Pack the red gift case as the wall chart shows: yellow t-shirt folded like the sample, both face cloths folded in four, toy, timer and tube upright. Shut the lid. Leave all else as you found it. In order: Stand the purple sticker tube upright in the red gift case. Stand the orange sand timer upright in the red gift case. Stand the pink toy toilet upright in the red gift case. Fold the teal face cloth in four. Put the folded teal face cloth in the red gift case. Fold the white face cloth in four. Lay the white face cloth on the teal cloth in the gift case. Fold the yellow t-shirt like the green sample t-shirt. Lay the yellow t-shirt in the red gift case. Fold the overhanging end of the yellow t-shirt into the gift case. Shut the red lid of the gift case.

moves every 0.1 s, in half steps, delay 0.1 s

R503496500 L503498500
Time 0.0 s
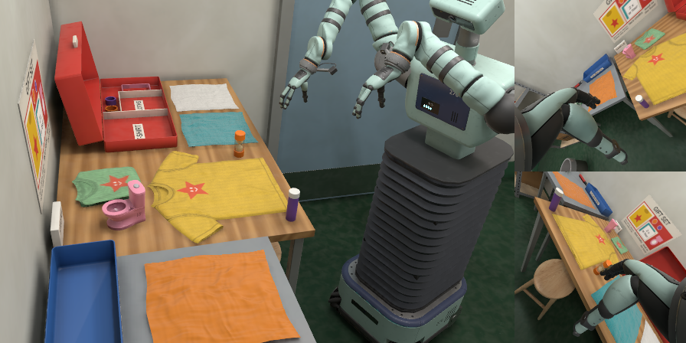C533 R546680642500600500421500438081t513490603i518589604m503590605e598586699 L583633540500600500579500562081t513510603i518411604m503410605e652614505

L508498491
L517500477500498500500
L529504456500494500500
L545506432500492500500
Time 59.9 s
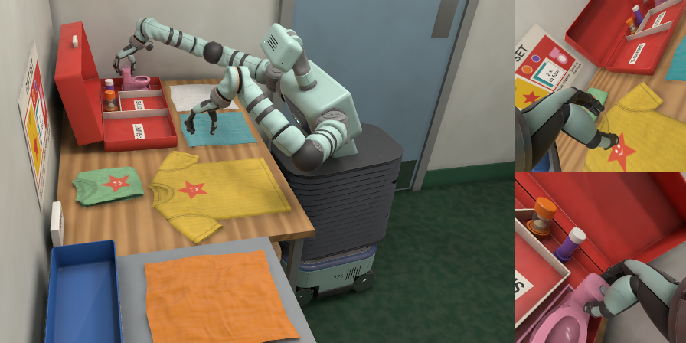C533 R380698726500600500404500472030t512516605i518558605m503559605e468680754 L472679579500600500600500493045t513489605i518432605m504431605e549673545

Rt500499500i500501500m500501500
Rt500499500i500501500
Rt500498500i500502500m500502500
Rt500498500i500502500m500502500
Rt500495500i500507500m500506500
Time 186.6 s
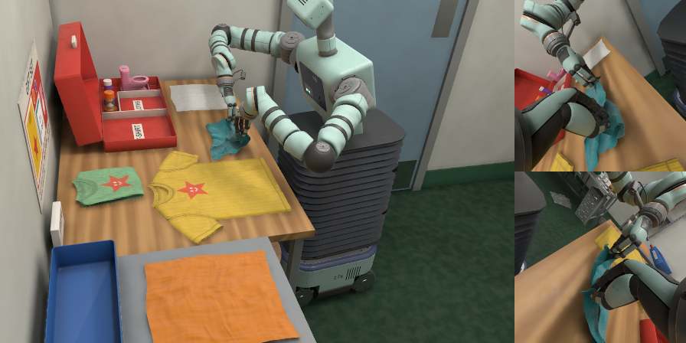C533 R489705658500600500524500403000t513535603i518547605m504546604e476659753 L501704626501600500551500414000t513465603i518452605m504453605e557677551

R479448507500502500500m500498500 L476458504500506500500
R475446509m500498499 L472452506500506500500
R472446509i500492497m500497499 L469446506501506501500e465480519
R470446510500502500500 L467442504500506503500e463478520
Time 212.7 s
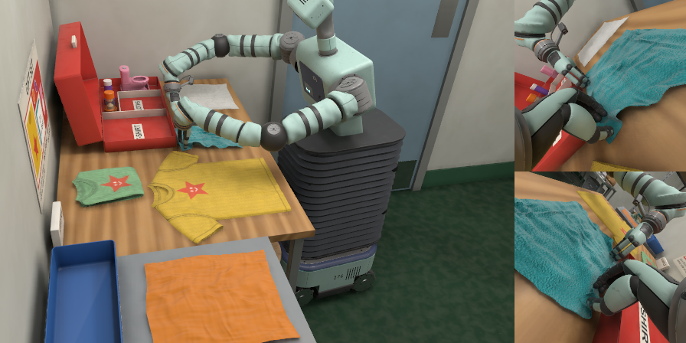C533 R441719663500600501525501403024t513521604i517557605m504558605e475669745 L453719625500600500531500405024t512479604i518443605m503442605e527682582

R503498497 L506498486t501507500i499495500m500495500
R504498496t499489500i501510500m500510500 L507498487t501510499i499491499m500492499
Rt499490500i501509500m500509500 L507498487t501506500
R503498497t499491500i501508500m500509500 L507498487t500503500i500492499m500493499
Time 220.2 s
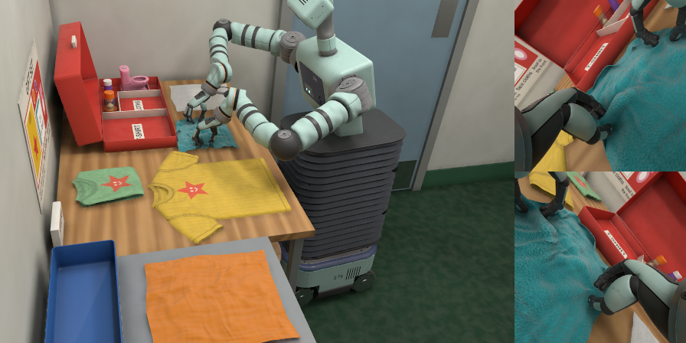C533 R458719671500600499410500456017t514528602i517556604m504559604e477657755 L470719630500600500599500511017t514472602i518445604m503441604e535680569

Rt500499500 Lt500496499i500504499
Rt500504499i500495499m500497500 Lt500494499i500505499m500504500
Rt500507498i500494499m500496500 Lt500495499i500505499m500504500
Ri500494499 Lt500495499
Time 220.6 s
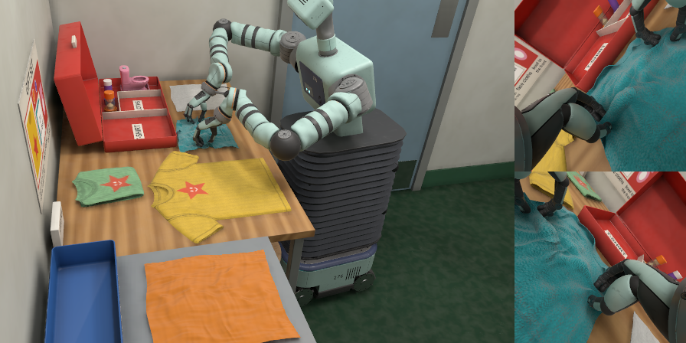C533 R458719671500600499410500456013t514529602i517553604m504556604e477657755 L471719630500600500599500511008t514468602i518449603m503445604e535680569

Rt500505499i500496500m500497500 Lt500496499i500503500m500503500
Rt500504499 Lt500496499i500503500m500503500
Ri500497499m500498500
Rt500504499i500496499m500498500 Lt500497499i499503499m500503500
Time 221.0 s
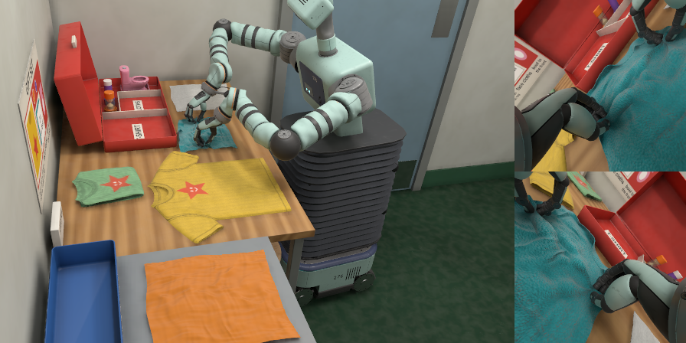C533 R458719672500600500410500456003t513535601i518549603m504552604e477657755 L471719630500600500599500511001t514465601i518452604m503449604e535680569

Rm500498500 Lt500496499i499504499
Rm500498500 Lm500503500
Rt501504499i500496499m500498500 Lt500495499
Rm500498500 Li500505499
Rt501505499m500498500 Lt500494498m500502499
Ri500495499 Li500506498
Rm500498500
Rm500497499 Li500506498m500501500
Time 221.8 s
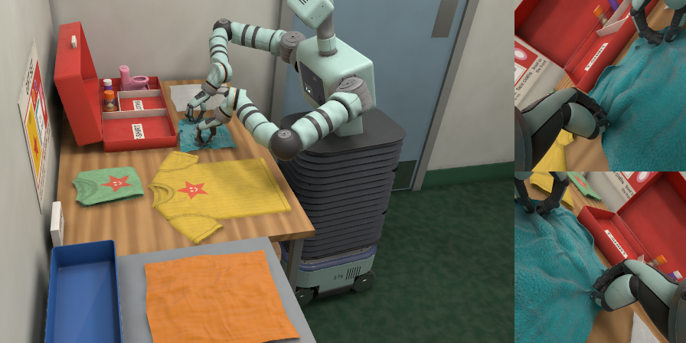C533 R458719672500600500410500456002t513535602i518548604m504551604e477657755 L471719630500600500599500511000t513465602i517453604m503453603e535680569

Rt501506498i499494498 Lt501493498
hold
Lm500501500
L501500501i499507498
R503500500 Lm500502500
R501496501 L503494500t501493497
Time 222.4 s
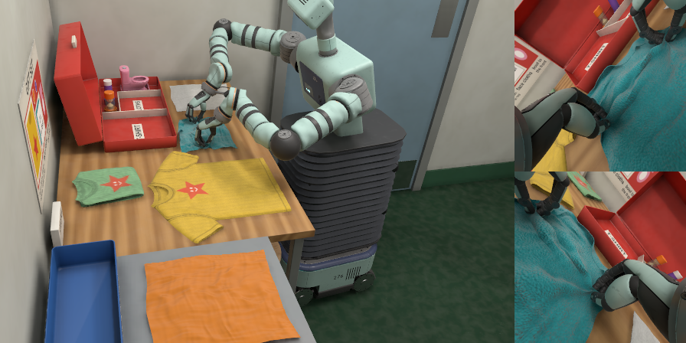C533 R458719671501600500410500456001t512535602i517548604m504550604e477657755 L471719630500600500599500511000t513465603i517453605m503454604e535680570

R503488503 L503488497t501492497
R503474503 L503476497i500508497
R503462503 L504462496m500502499
R501454504 L504452496
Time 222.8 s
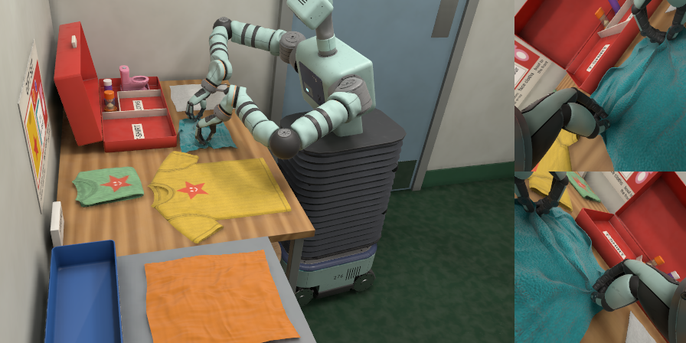C533 R458715672501600500410500456001t512535602i517547604m504550604e478654756 L471714629500600500599500511000t513464603i517453605m503454604e535677569

R500448503 L501448499
R499440501 L500442500
R497434503t502506498 L499434501
R499430504 L497428503
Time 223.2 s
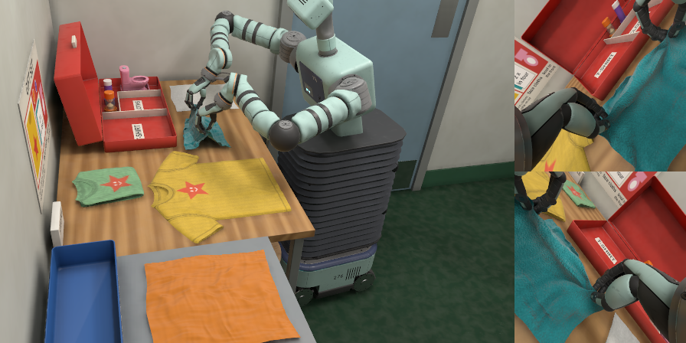C533 R457702673501600500410500456001t512535602i517547604m504550604e480647758 L470702629500600500599500511000t513464603i517453605m503455604e533669568

R497428503m500497499 L496428504
R492434503 L492432503
R483438503 L484438501
R470440502 L470442502
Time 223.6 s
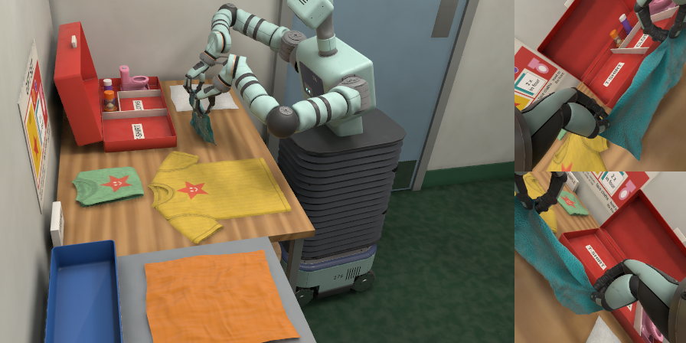C533 R455688674501600500410501456001t512535602i517547604m504549604e482641759 L468687630500600500599500511000t513464603i518453605m503455604e531660570

R456444499 L456446502
R446458497 L448456499
R443470497 L443470497
R443482497501500501500 L443484495
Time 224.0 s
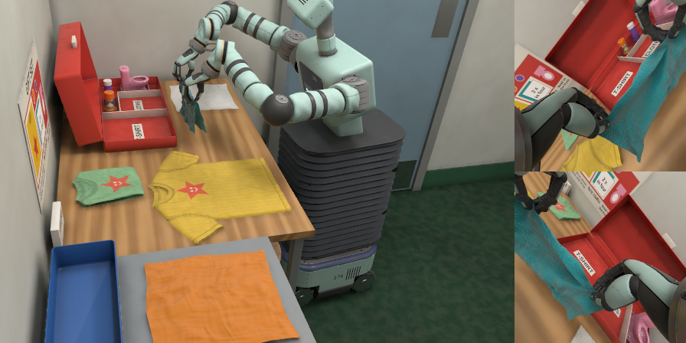C533 R443679673501600500410501456001t512535602i517547604m504549604e481639757 L456678630501600500599499511000t513464603i518453605m503455604e526655577

R443494495 L445494493
R442500493 L442500493
R441500492 L439502490
R439502490e486510466 L438502489
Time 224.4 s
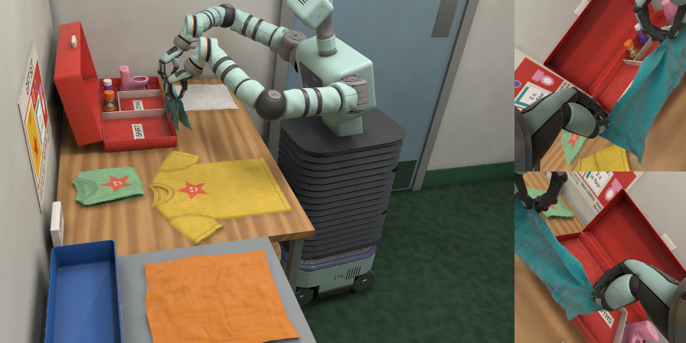C533 R430678672501600500410501455001t512535602i517547604m504549604e478641752 L443678628501600501599499511000t513464603i518453605m503455604e521655585

R442504490 L442504488
R458502492 L456506490
R473500493 L473504493
R489498497 L490500496
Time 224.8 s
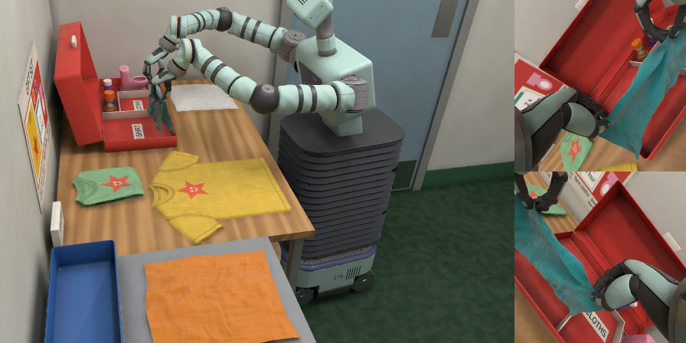C533 R419680670501600500410501455001t512535602i517547604m504549604e476643746 L432679627501600500599499511000t513464603i518453605m503455604e518655594

hold
hold
hold
hold
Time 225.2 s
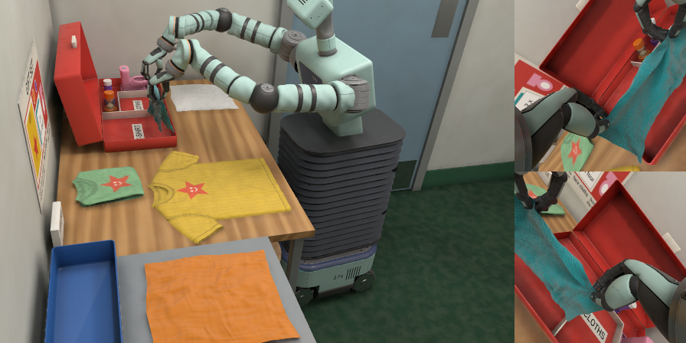C533 R419680670501600500410501456001t512535602i517547604m504549604e476643746 L432679627500600500599500511000t513464603i518453605m503455604e518655594

hold
hold
hold
hold
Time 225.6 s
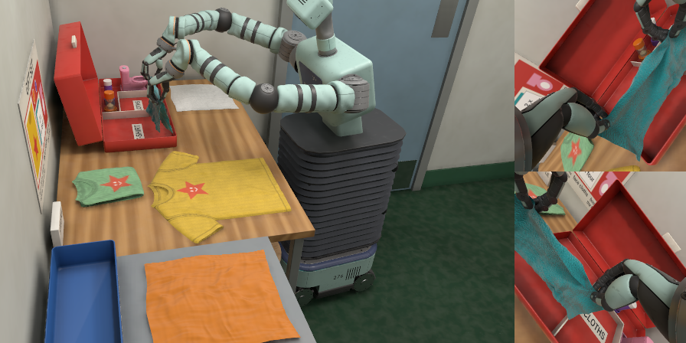C533 R419680670501600500410501456001t512535602i517547604m504549604e476643746 L431679626500600500599500511000t513464603i518453605m503455604e518655594

hold
L504498499
hold
hold
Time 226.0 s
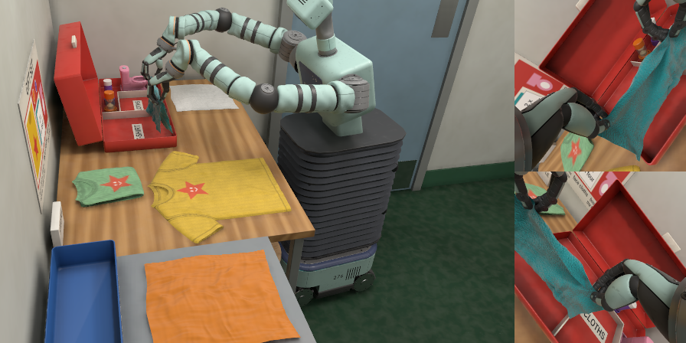C533 R419680670501600500410501456001t512535602i517547604m504549604e476643746 L431680626500600500599500511000t513464603i518453605m503455604e518655594

L504496499
hold
hold
hold
hold
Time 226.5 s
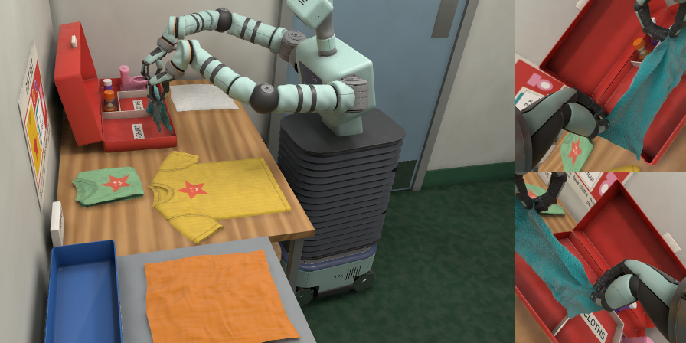C533 R419680670501600500410501456001t512535602i517547604m504549604e476643746 L431680626500600500599500511000t513464603i518453605m503455604e518655594

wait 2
R499500504 L500500503
R494506509 L494506509
R492514514 L492514514
R490522518 L492522517
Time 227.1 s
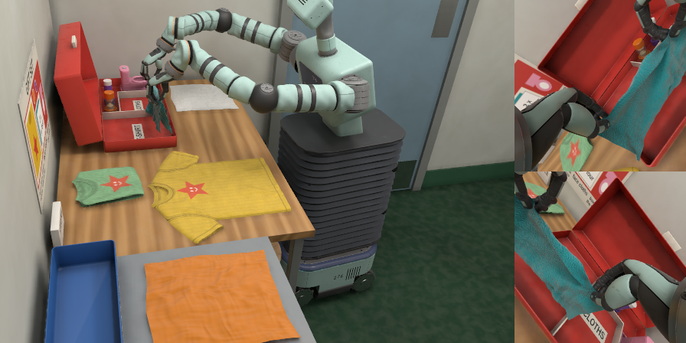C533 R417681672501600500410501456001t512535602i517547604m504549604e476644747 L430681628500600500599500511000t513464603i518453605m503455604e517656596

R497528514 L500528514t501492497
R510530507 L511532508
R523528506 L524530507
R531526508 L533528507
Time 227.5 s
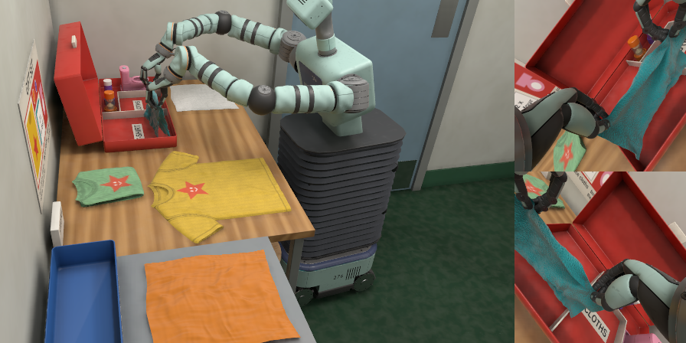C533 R417688675501600500410501456001t512535602i517547604m504549604e477647750 L430688631500600500599500511000t513464603i518453605m503455604e518660595

R540522511 L540522508
R545520511 L547520510
R548518508 L550518510
R550518507 L551518508
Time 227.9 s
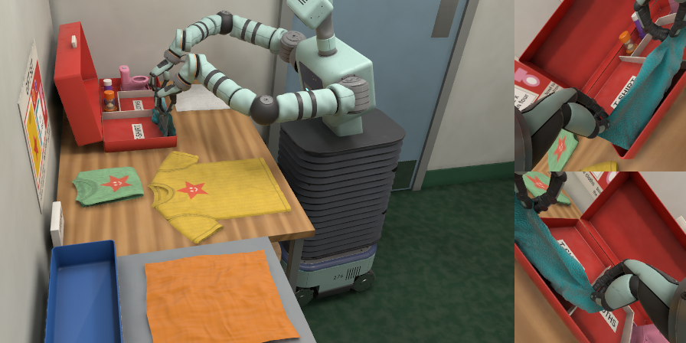C533 R426694677500600500410500456001t512535602i517547604m504549604e479648756 L439694633499600500599501511000t513464603i518453605m503455604e520665588

R550520507 L548520505
R547522504 L547522504
R544524504 L547524504
R545524503 L545526503
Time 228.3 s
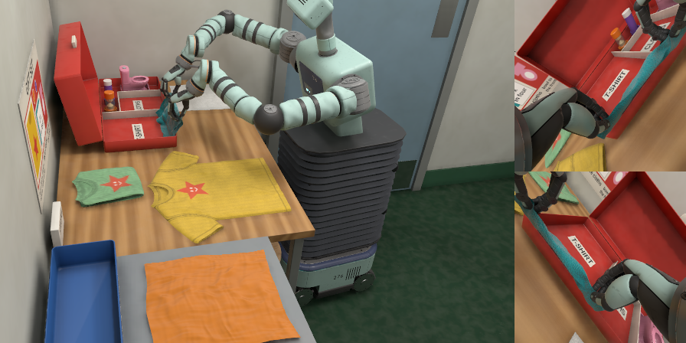C533 R436699678500600500410500456001t512535602i517547604m504549604e481649760 L449699634499600500599501511000t513464603i518453605m503455604e524669582

R545524503 L544524501
R545524503 L545522500
R545524500 L545522500
R547522498 L547524498
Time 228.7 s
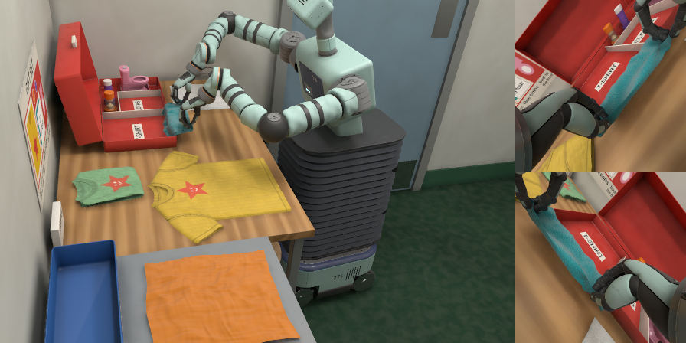C533 R446706679500600500410500456001t512535602i517547604m504549604e481651762 L459705635499600500599501511000t513464603i518453605m503455604e527673577

R547522498 L547524498
R545522500 L545520500
R545520500e497506497 L545518500
R547518501e497504497 L545518500
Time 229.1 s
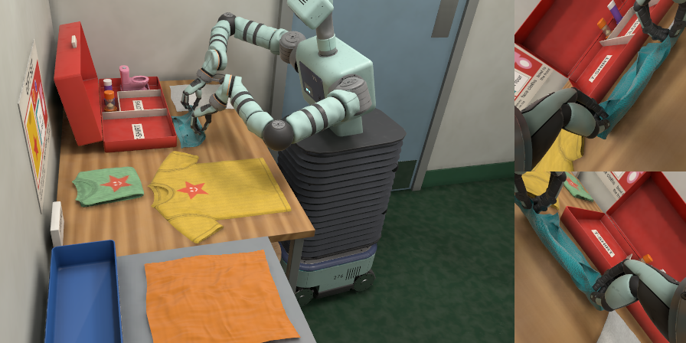C533 R454711679500600500410500456001t512535602i517547604m504549604e481652763 L467710635499600500599501511000t513464603i518453605m503455604e530676574

R545514503 L545516503
R544514504 L544514504
R544512504 L544512504
R541510504 L541510504
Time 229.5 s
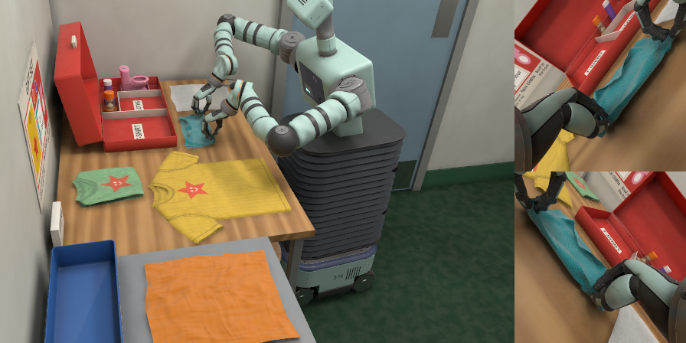C533 R465715679500600500410500456001t512535602i517547604m504549604e481654763 L478715635499600500599501511000t513464602i518453605m503455604e534679570

R530506504 L530506504
R520502503 L520502503
R510500501t501507498
hold
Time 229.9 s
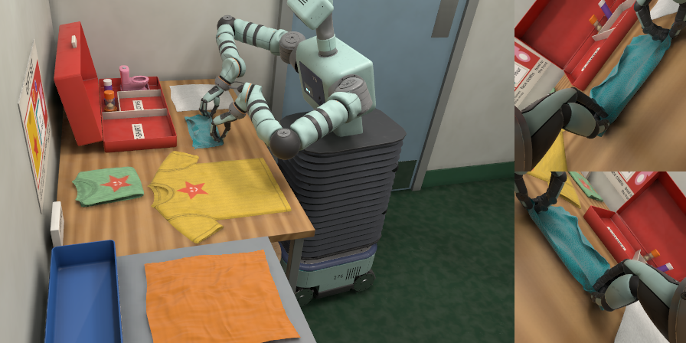C533 R471717680501600500410501456001t512535602i517547604m504549604e481655763 L483717636500600500599500511000t513464602i518453605m503455604e535679569

L503498500
Ri500494498
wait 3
L501496501
hold
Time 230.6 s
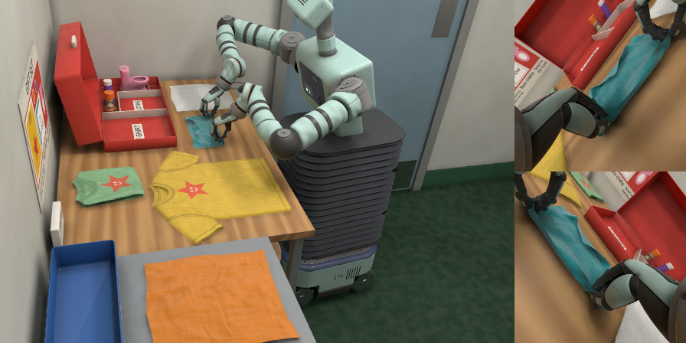C533 R471717680501600500410501456000t513535603i518547604m504549604e481655763 L483717636500600500599500511000t513464602i518453605m503455604e535679569

hold
hold
R506496500t501506498m500498500
Rt501500500i500499500m500500501
R507498501t500491502i500506501m500505501
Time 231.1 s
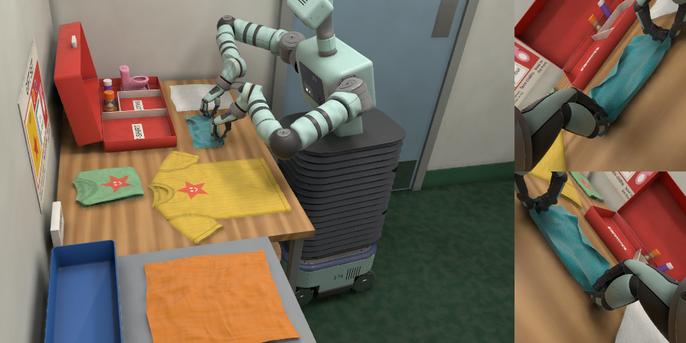C533 R471717680501600500410501456001t513535603i518547604m504549605e481655763 L483717636500600500599500511000t513464602i518453605m503455604e535679569

R507498501i500505501m500503501
R507496501t500486501i500510500m500508500
R507496501t500495500i500503500m500502500
R506496500t500493500i500506500m500506500
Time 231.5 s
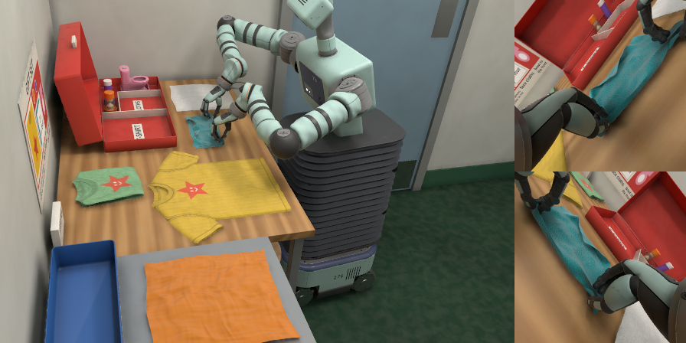C533 R472717681501600500410501456020t513523604i518555605m504555605e481655763 L483717636500600500599500511000t513464602i518453605m503455604e535679569

R506498500t500498500i500502500m500502500
R507498501t500493500i500507500m500507500
R507496501t500494500i500506500m500506500
R506496500
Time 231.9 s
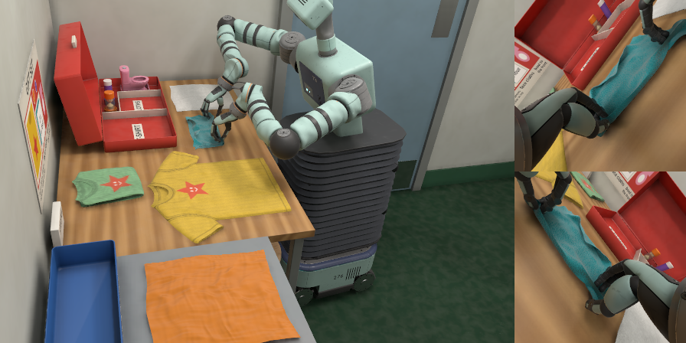C533 R473717681501600500410501456031t513518604i518561605m503561605e481655763 L483717636500600500599500511000t513464602i518453605m503455604e535679569

Rt500497500
hold
hold
R503490500t500499500i500501500m500501500
R503482500t500497500i500503500m500503500
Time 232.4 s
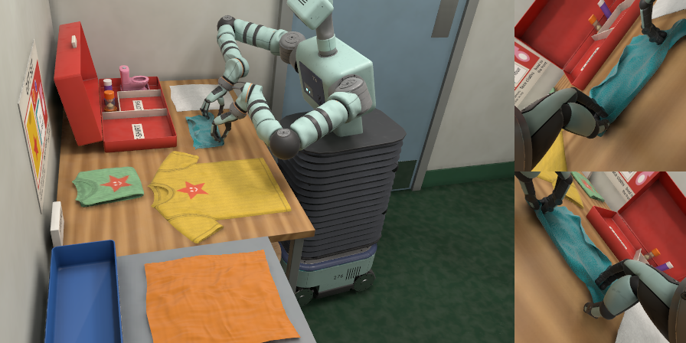C533 R473717681501600500410501456035t512515604i518563605m503563605e481655763 L483717636500600500599500511000t513464602i518453605m503455604e535679569

R504472501m500503500
R506466500
R504474499500492500500t500497500i500502500m500502500
R503484497500482500500
